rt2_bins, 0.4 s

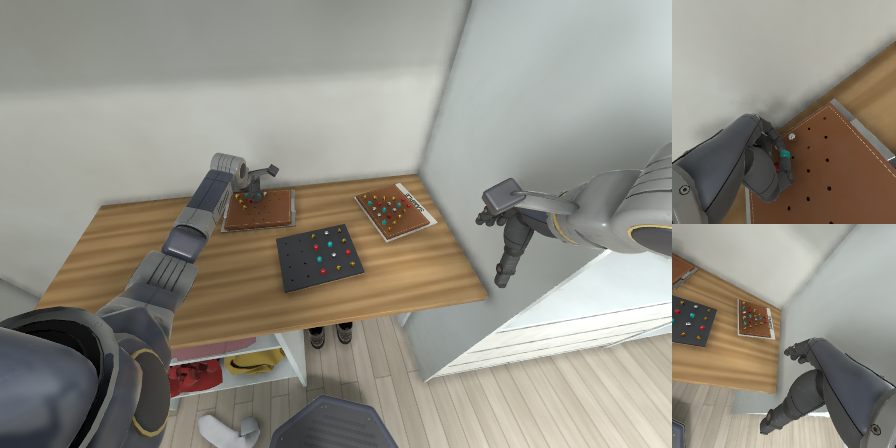R 390 -181 297, 0 0 -100, 100 2 0, 96, tips 15 -12 123, 21 106 124, 4 106 125, -13 107 122, -28 104 102. L 680 400 32, 0 0 -100, -95 -32 0, 1, tips 17 -35 106, 18 -57 108, 7 -45 63, -10 -43 56, -22 -42 51. Base. Camera 111 16 619, 65 13 -75, 19 -98 0

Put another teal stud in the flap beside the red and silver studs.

0 128 128 128 128 128 128 0 128 128 128 128 128 128 128 128 128 128 128 128 128 128 128 129 128 125 128 128 128 255 128 128 128 128 128 128 128 128 128 128 128 128 128 128 128 128 128 128
